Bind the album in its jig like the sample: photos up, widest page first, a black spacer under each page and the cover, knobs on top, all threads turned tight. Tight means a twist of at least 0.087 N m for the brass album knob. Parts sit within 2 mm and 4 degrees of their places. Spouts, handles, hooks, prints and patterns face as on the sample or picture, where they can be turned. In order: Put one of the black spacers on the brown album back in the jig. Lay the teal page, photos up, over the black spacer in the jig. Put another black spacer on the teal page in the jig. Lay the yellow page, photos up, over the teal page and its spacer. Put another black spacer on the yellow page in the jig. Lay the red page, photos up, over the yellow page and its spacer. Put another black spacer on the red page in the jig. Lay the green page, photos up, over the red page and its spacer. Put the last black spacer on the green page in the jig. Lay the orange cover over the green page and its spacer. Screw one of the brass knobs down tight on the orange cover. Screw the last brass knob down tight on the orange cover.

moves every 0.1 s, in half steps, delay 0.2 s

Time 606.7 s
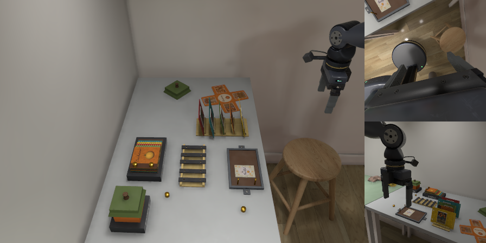C541 R609656448500600499515501599110e639559379

hold
B503497500
B511489500
B522479500
B532470500
B539464500
B543460500
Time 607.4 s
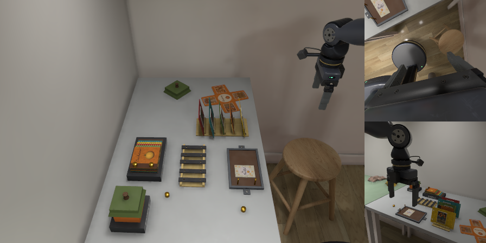C541 R602656457500600500515500599110e632558388

B543460500
B539464500
B533469499
R501498497 B524477499
B514486500
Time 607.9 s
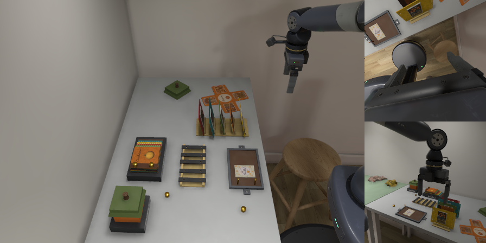C541 R583657480500600499515501599110e613559411

hold
hold
hold
hold
hold
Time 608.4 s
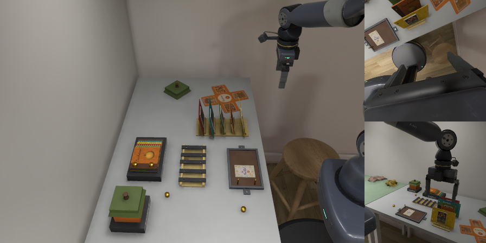C541 R581656484500600499515501599110e610559415

hold
hold
R484498497500502500500
R462498494500504500500
R432496491500508500500
R409496486500510500500
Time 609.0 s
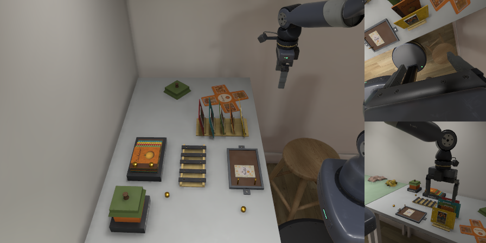C541 R578656484500600499516501599110e609559416

R394496484500512500500
R389494484501512502500
R394494484501512502500
R400496484500512500500
R425496489500508500500
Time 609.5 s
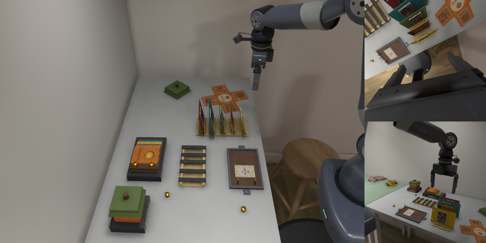C541 R552655480500600500526500596110e597563419

R451496493501504502500
R478498497501502502500
hold
hold
R502498499
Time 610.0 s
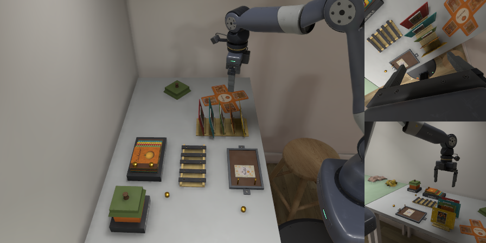C541 R537655478501600500532500595110e591566420

hold
hold
R502498499
R504498499
hold
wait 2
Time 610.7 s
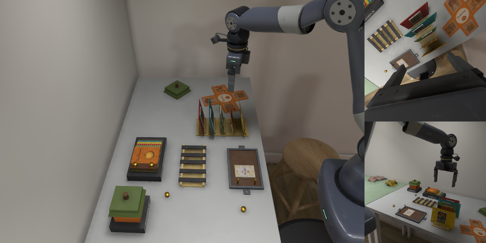C541 R538654478500600500532500595110e591566420

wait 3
R494506489500506500500
R489516478500512500500
R479530463500520500500
R469540449500530500500
R464546440500534500500
R462548437501536502500
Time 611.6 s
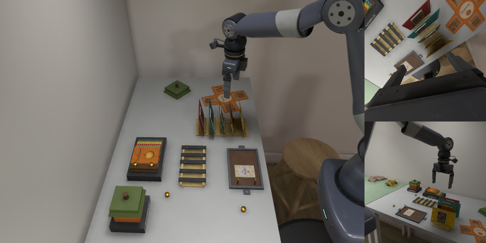C541 R533661471501600500546500589110e588566418

R462550437501536502500
R462550437498536501500
R462550437498536501500
R460550437501536502500
R462550437501536502500
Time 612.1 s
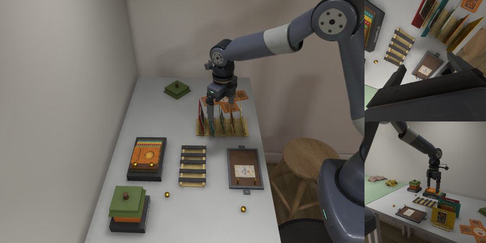C541 R522674454501600500573500569110e580569414

R462550437498538501500
R462550437498538501500
R462550437500536500500
R462550437501536502500
R462550437499536503500
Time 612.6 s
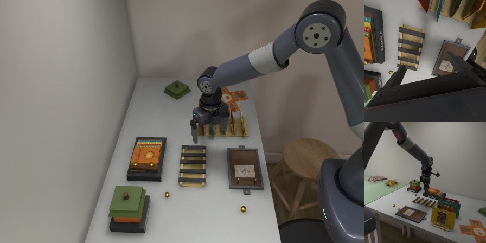C541 R513687439501600500590500543110e572573411

R462550437498536501500
R463548439500536500500
R464548440501536502500
R467544444499532503500
R476534458498524501500
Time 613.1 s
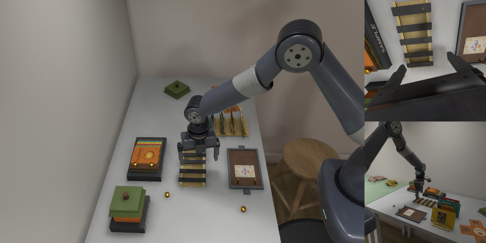C541 R501702420500600500600500507110e558583403

R485520473500516500500
R494508487
hold
R503498501
hold
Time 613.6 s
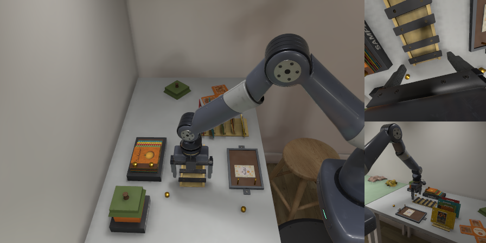C541 R497708414500600500600500494110e553588400

hold
hold
hold
R503498501
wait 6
R503506501
R501516502500502500500
R501524502
R500526500
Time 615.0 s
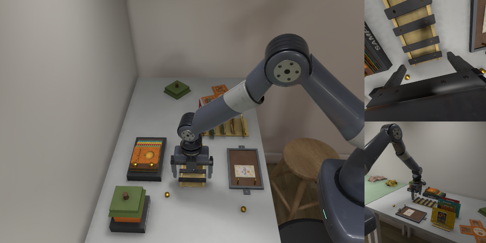C541 R497709414500600500600500494110e553588400

R502520499
R500512500
hold
R503500501
R503498501500500500497
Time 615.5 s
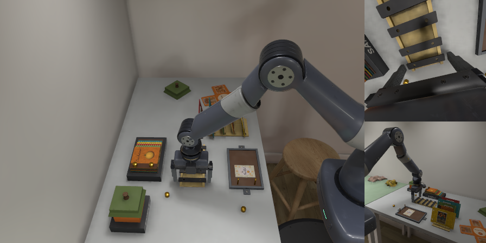C541 R497714414500600500600500493110e550592401

hold
hold
R502498499500500500497
hold
R502498499500500500497
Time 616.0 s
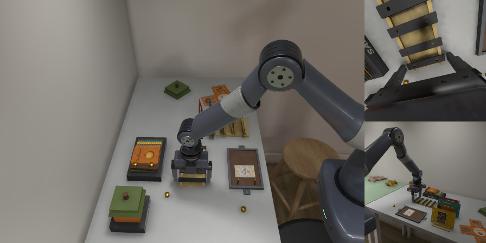C541 R497714414501600500600499493104e550592401

hold
R503498501500500500497
hold
R502498499500500500497
hold
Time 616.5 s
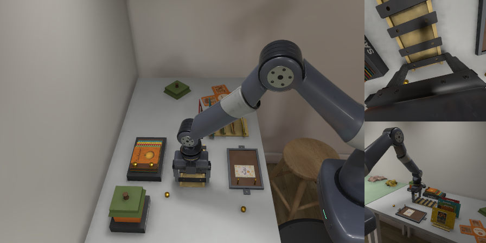C541 R497714414501600500600499493098e550592401

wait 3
R504492501
R511484501
R527470499
R545462496
R566464495
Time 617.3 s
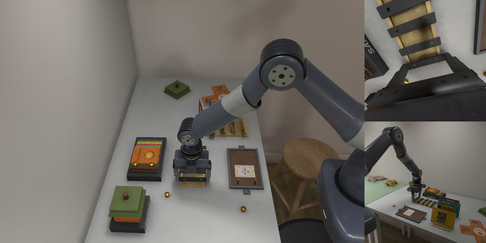C541 R498712414501600500600499493098e553588401

R582474494
R594484492
R600490490
R597496489
R592500491
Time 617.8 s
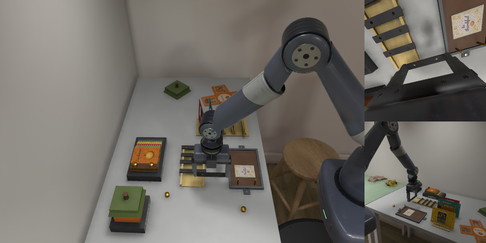C541 R518705412500600500600499493098e565575400

R584502493
R574504495
R555504495
R535502497
R518502498
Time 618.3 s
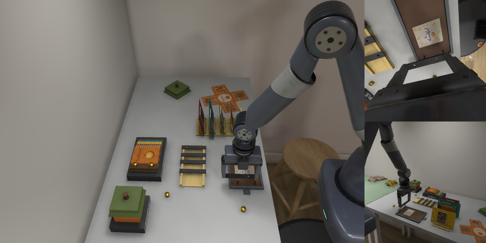C541 R541706409500600500600500493098e573569400

hold
hold
hold
hold
hold
R501500502
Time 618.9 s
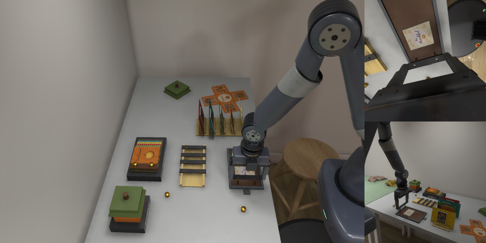C541 R544706409501600500600499493098e573569400

hold
hold
R500500500
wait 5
R503500501
R504502501
R504506499
R502508499
R500508500
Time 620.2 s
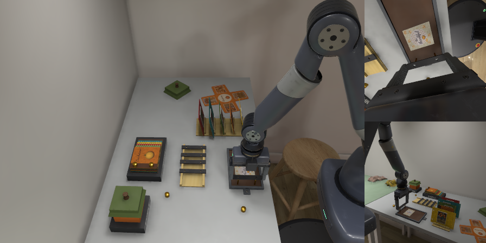C541 R544707409501600500600499493098e573569400

R501508502
R501508502
R500506500
R502506499
R502506499
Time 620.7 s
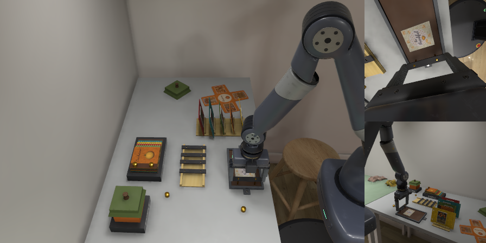C541 R544709409501600500600499493098e571571401

hold
hold
hold
R501504502
R503510501
R502516499
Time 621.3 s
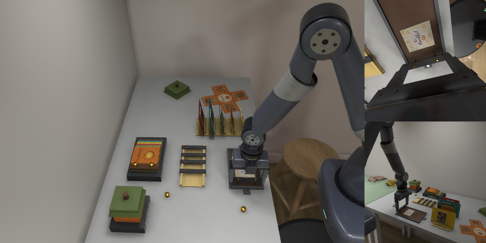C541 R544710409501600500600499493098e570572401

R502518499
R500516500
R500510500498500501507
hold
hold
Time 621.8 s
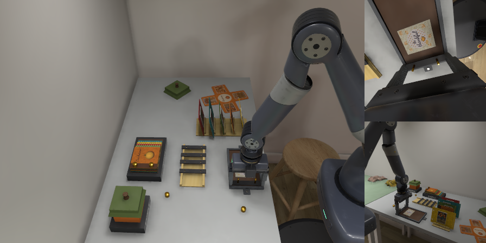C541 R544714409501600499600499493103e566575402

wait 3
R503488501
R501476502
R498454507
R496434514501500497460
R491422530501500497460
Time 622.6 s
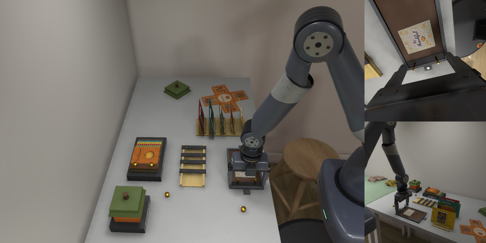C541 R544711409501600499600499493105e571571401

R485418545501500496460
R480424555500500494460
R476432563500498494460
R474452574500500494460
R471472583500500494460
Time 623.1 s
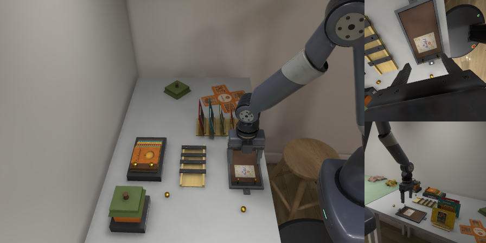C541 R540691420504600499600496493072e583563402

R466490589500500494465
R465498593500500494500
R466502595500500494500
R466502595500500494500
R465502593500500494500
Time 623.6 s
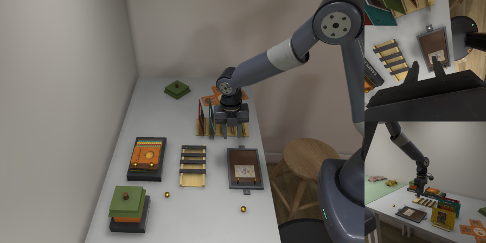C541 R531685443510599499599490494027e577571413

R465502593500500494500
R465502593502500493500
R465500593502500493500
R467500591500500494500
R470500581501500496500
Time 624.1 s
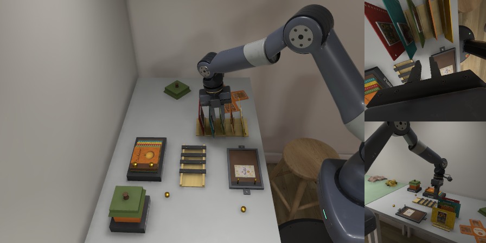C541 R522686469517599498598483494023e568586428

R477500564501500497500
R486500540501500497500
R494498519
hold
hold
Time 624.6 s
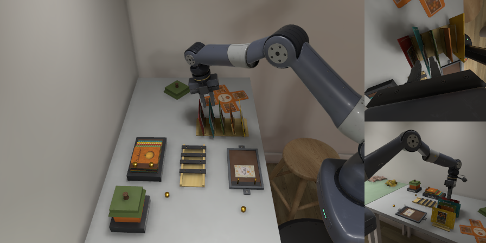C541 R515687486521598498597479494023e563599436

hold
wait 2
R503498497
hold
R501498497
hold
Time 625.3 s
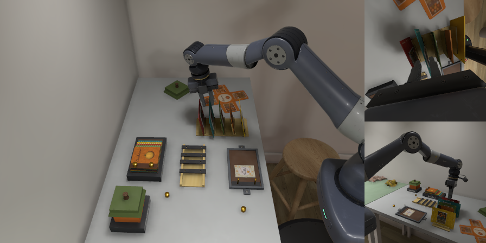C541 R515686486521598498598479494023e563599436

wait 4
R504508499500500500492
R504518499
R504524501
R506526500501500502496
R506522500
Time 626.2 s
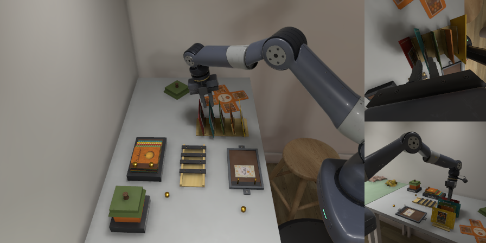C541 R516689486521598498597479494015e562600436

R504514499
R504508499
hold
R502498499
R501498497500500500496
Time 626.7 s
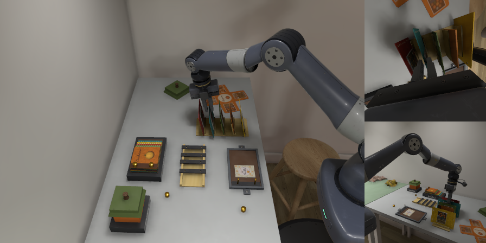C541 R516694486521598498598479494011e562601437

hold
R502498499500500500497
hold
hold
hold
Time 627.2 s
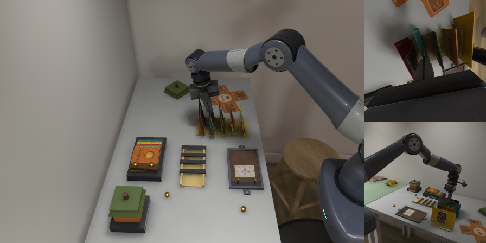C541 R516694486521598498598479494002e562601437

R499490498500500500497
R497482492
R496474474
R494472451
R493478422
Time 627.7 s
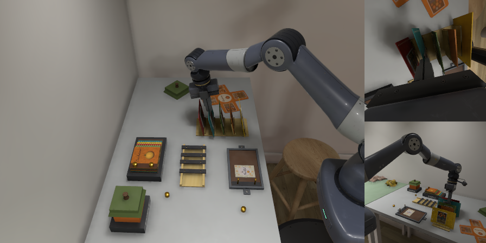C541 R516692485521598498598479494001e563599435

R495488401
R496492392
R499492393
R505494399499500496500
R513498412499500492500
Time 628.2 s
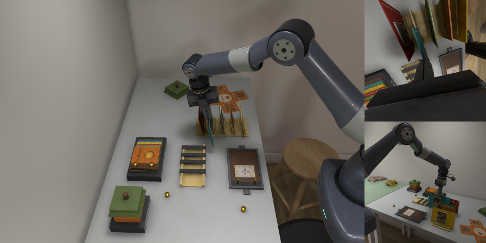C541 R514688462521598498598479494001e563586421

R528504432498500482500
R543508452497500472500
R552514466497500465500
R556514471498500463500
R558514472498500463500
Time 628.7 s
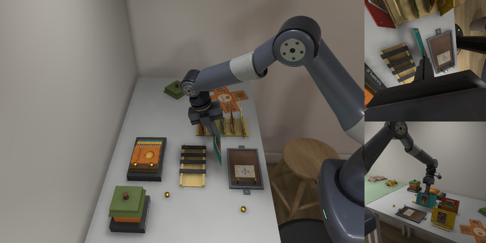C541 R519688444534594498594466494001e561584415

R559514474497500465500
R554518478498500467500
R544522481499500471500
R527526487498500482500
R515528493499500490500
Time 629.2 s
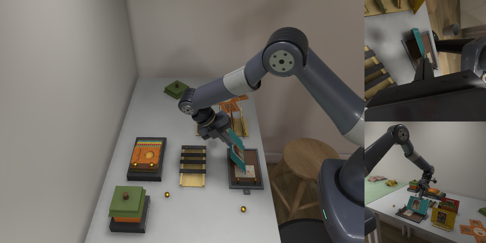C541 R535693436565576496576435495001e554592414

R508522497
R504512499
hold
hold
hold
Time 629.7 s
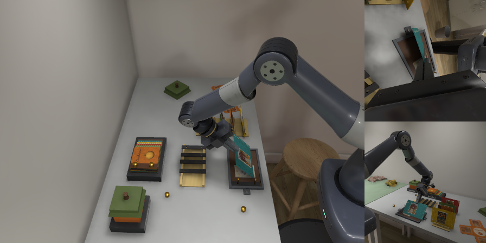C541 R538699434570572495571430496001e551596414

hold
hold
R503500501
hold
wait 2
R500498500500500500517
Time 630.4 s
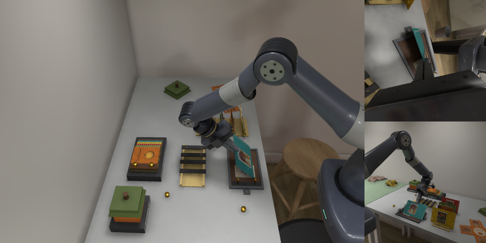C541 R538699435570572495572430496001e551596414

hold
hold
hold
hold
hold
R503500501
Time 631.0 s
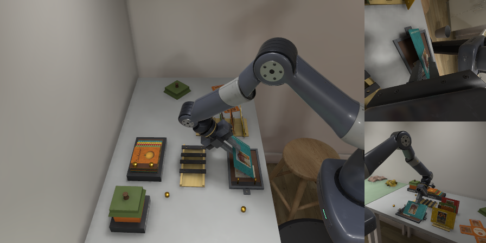C541 R538699435570572495572430496018e551597414

R500504500
R496512499
R487524500
R484532501
R484538501
R487536500
R492532501
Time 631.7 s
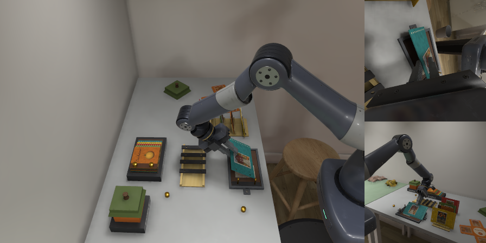C541 R535705435570572495571430496018e548603415

R490526501500500506500
R484520501501500516500
R487510500502500527540
R502496499502500533540
R515488499502500537540
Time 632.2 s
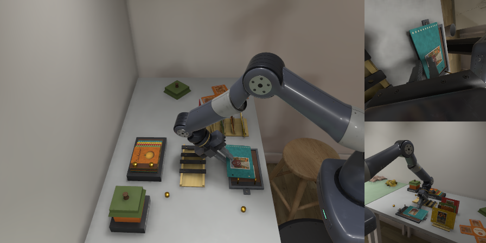C541 R531713435564577496577436495018e547604415

R521488499500500540540
R521492499500500540540
R521496499502500539540
R523500499502500539540
R523504499502500539540
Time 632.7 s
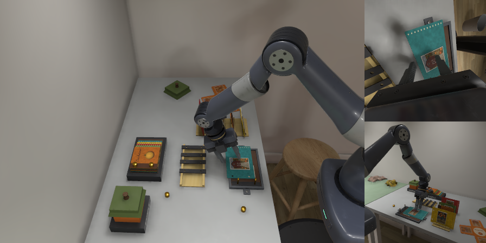C541 R535711435533594497594466494061e560585415

R521508499503500535533
R521508499502500527500
R516506499502500518500
R515504499499500511500
R510502499499500504500
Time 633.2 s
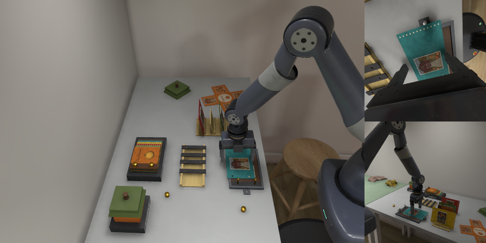C541 R540713434504600500600496494106e569577416

hold
R502500499
hold
hold
R500504500
R500510500500500500497
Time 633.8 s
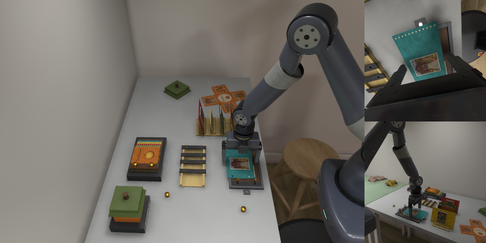C541 R542713434500600500600500494108e570577417

R500508500
R500504500501500502496
hold
R503500501500500500497
hold
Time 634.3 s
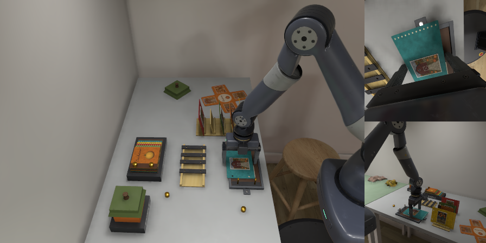C541 R541715434500600500600500494103e569578417

R502500499500500500497
hold
hold
hold
hold
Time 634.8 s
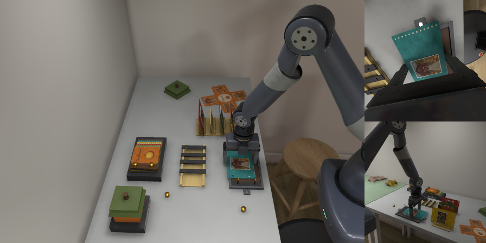C541 R542715434500600500600500494098e569578417

hold
hold
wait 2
R500496500
R500492500
R500482500
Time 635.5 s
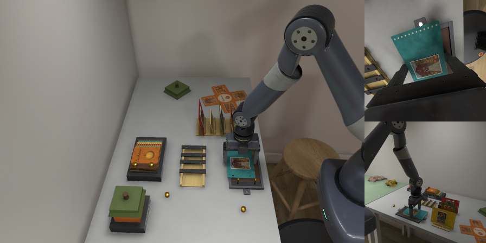C541 R542715434500600500600500494098e569578417

R502474499
R503468497
R506468492
R509476482
R513488470
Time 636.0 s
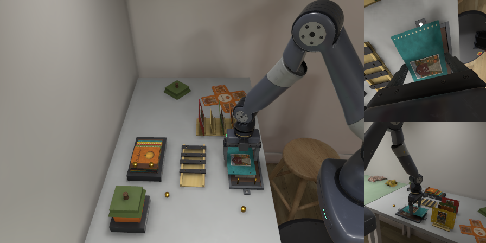C541 R542708434500600500600500494098e573574414

R515496468
R513500475
R510504484
R504506492
R503506497
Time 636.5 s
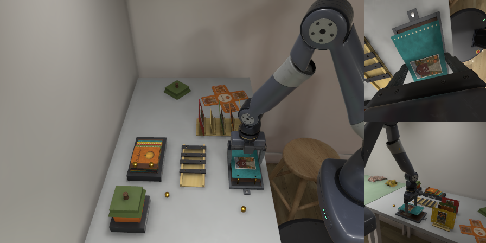C541 R545707427500600500600500494098e575571411

R502508499
R502508499
R500508500
R500508500
R500508500
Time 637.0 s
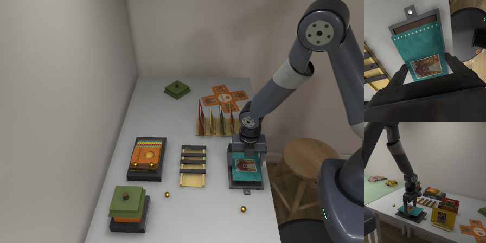C541 R545709427500600500600500494098e573572411

hold
R502502499
R502502499
hold
hold
